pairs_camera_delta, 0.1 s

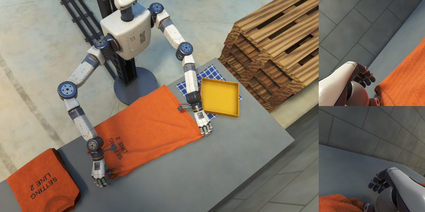R -286 414 1089, 27 73 63, -6 67 -74, 35, tips 15 22 124, 21 71 125, 4 72 125, -12 72 122, -28 73 109. L 269 159 1213, 29 74 60, -18 -58 80, 34, tips 15 -22 124, 21 -72 125, 4 -72 125, -12 -72 122, -28 -74 109. Base. Camera 2006, 2 -40 -91

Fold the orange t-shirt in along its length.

R: position x=-1 y=-2 z=-6 grip=-1 index index_x=+0 index_y=+0 index_z=+0 middle middle_x=+0 middle_y=+0 middle_z=+0 ring ring_x=-1 ring_y=+0 ring_z=+1 little little_x=+0 little_y=+1 little_z=+1 | L: position x=+1 y=-3 z=-5 grip=+1 thumb thumb_x=+0 thumb_y=+0 thumb_z=+0 index index_x=+0 index_y=+0 index_z=+0 middle middle_x=+0 middle_y=+0 middle_z=+0 ring ring_x=+0 ring_y=+0 ring_z=+0 little little_x=+0 little_y=+0 little_z=+0 | base forward=+0 left=+0 turn_left=+0.0
